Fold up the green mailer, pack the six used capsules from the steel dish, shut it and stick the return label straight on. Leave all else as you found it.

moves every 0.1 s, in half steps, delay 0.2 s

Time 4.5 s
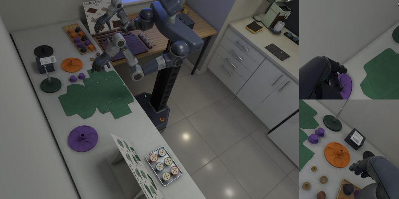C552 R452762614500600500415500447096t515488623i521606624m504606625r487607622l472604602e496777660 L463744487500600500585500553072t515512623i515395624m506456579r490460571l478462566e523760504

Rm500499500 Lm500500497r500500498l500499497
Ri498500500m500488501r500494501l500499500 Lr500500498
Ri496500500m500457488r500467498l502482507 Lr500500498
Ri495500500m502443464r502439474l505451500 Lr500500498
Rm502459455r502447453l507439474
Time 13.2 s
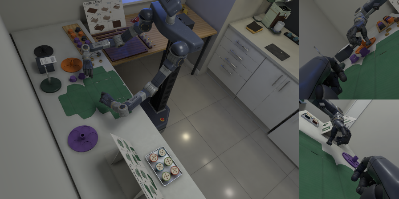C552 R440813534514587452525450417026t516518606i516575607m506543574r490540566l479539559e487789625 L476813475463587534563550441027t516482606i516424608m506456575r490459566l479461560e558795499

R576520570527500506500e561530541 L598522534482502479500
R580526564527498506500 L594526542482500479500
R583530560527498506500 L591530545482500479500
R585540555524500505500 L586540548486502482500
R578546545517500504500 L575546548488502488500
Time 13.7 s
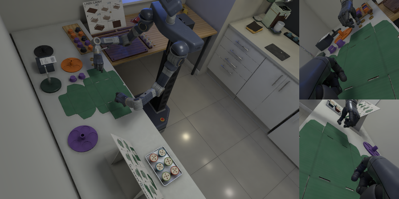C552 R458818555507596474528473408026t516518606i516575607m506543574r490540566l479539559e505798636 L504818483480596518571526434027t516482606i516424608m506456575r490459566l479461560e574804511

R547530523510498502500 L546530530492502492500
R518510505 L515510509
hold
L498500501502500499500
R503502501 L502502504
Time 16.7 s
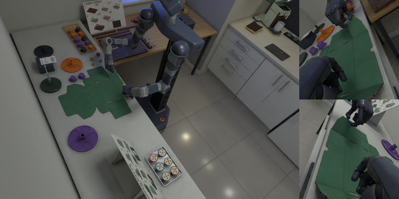C552 R476815555504599486529486405024t516520605i516575607m506543574r490540566l479539559e512801633 L511815500489599510572515432024t517479605i516424608m506456575r490459566l479461560e580806518

R526498460482500493500 L478498540516500513500t501503502
R524506464474500490500t501497501 L482506534519500520500t501504502
R520516472467500490500t501495502 L487516530524500525500t500505502
R516524478466500491500t500494502 L488524527526500526500t500506502
R514522481467500490500t500497501 L492522521524498526500t499503501
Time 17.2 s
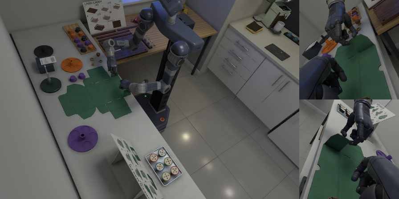C552 R483813545510595471528470409023t517521605i516575607m506543574r490540566l479539559e521804628 L504813510478595521569530435024t518480606i516424608m506456575r490459566l479461560e585807522

R510524489467500490500 L497524512522498525500
R509526492473502492500 L498526510519500520500
R510524489485502496500t499499500 L495524513511500510500
R510520487 L493520514
R508520488t499500500 L493520514t499499500
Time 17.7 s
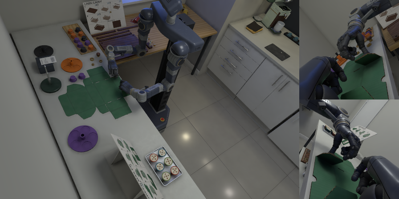C552 R486820540517582446523443421027t517517607i516575607m506543574r490540566l479539559e535807619 L501820515459582539560557444028t517483607i516424608m506456575r490459566l479461560e591807527

R507516491 L495516513
R505508496 L499508507t500499499
R503500501t500501500 L503500501t500499499
R498486510 L506486493501500502500
R492474517t500501500 L509476485
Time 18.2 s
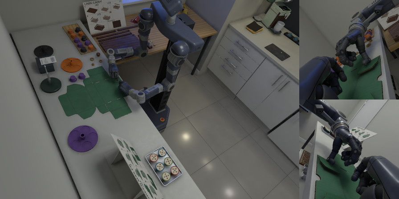C552 R487823537517582445523443421028t516517607i516575607m506543574r490540566l479539559e536807618 L500823517459582539560557444027t515483607i516424608m506456575r490459566l479461560e592807527

R489472520 L514472481t501500500
R488474523t500501500 L515474478
R488476527e477498523 L518476475
R484480529e478498525 L519478472
R482486534 L520484470
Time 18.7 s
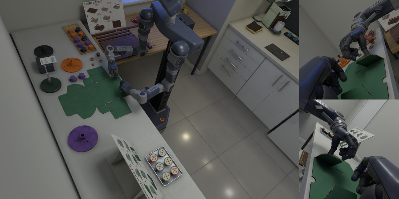C552 R484817542517582445523443421026t516518607i516575607m506543574r490540566l479539559e533807622 L502817513458582540560558444027t516482606i516424608m506456575r490459566l479461560e590807526

R474490535503498501500 L519488459499500498500
R450490537508498503500t500499500 L510490437492500492500
R427490534515500504500 L496490419488500488500
R414492522519500505500 L481492415487500486500
R413498505520500507500 L465498419485500485500
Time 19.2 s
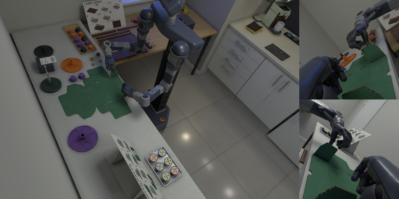C552 R474813551516585449525447419026t516518607i516575607m506543574r490540566l479539559e519803632 L506813499461584537562554442027t516482606i516424608m506456575r490459566l479461560e581806519

R416504486520502507500 L450504430484500483500
R418508472520502507500 L441508438484500483500
R419512463519500509500e404444480 L434512443485500485500
R422516460519500509500 L429514446483500486500
R423520459520500507500 L428520448483500486500
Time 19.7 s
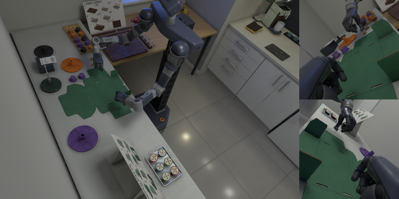C552 R450815549512594467527465410027t516517607i516575607m506543574r490540566l479539559e490789634 L494815479475594525568535436027t516482606i516424608m506456575r490459566l479461560e564799501

R428528459518502507500 L430528454486498487500
R437544460517502508500 L435542460487498490500
R451548467513500505500 L446544471488500492500
R475530482 L473526488
hold
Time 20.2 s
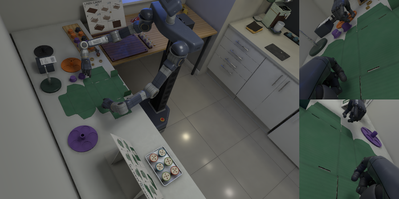C552 R429823538506598483529482406027t516517607i516575607m506543574r490540566l479539559e474776617 L475824465488598513572518433027t516482606i516424608m506456575r490459566l479461560e551786489

L503500503
hold
R503500501501500502500
hold
hold
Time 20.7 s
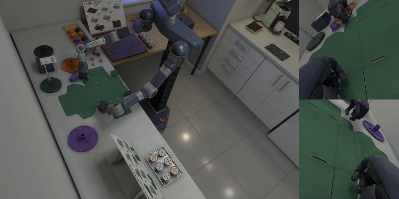C552 R427826537505599485529484406027t516517607i516575607m506543574r490540566l479539559e474776616 L473826464489599511572516432027t516482606i516424608m506456575r490459566l479461560e551786489

hold
R503498503
R506498504 L504496505
hold
hold
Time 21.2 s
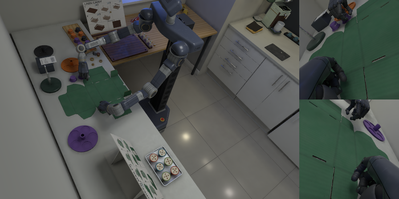C552 R427826537505599485529484406027t516517607i516575607m506543574r490540566l479539559e474776617 L473826464489599511572516432027t516482606i516424608m506456575r490459566l479461560e551786489

R503498501
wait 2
R503510497 L500510500
R501528493 L498528501
R499526492 L497526497
R494510492 L493510494
